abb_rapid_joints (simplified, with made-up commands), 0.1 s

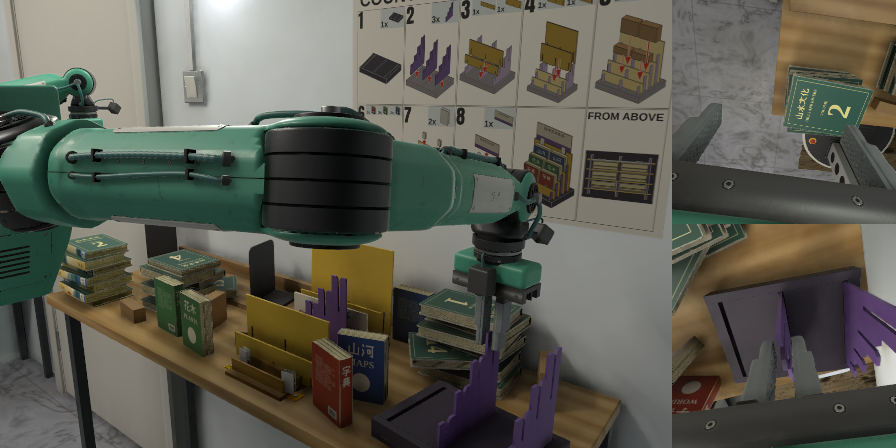R joints 108 79 -118 88 94 -80 12, 528 -607 938, -1 1 -100, -8 -100 -1, 15. L joints 136 85 -120 114 -81 102 -151, 442 490 1096, 1 0 -100, 0 -100 0, 110. Torso joints 629. Base. Camera -147 -945 1283, 70 67 -24, 69 -73 -1
T_ROB_R: MoveAbsJ [107.5,78.7,-117.6,87.7,94.5,-80.0,12.1], v10, fine, tool0;
T_ROB_R: g_MoveTo 14.9;
T_ROB_L: MoveAbsJ [135.8,85.0,-120.3,113.8,-80.6,101.9,-151.2], v10, fine, tool0;
T_ROB_L: g_MoveTo 110.0;
Set_torso [628.7];
Set_base [0.0,0.0,0.0];

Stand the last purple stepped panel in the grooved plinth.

T_ROB_R: MoveAbsJ [109.3,79.0,-115.7,88.0,94.5,-83.7,12.2], v150, fine, tool0;
Set_base [0.1,-0.1,0.0];
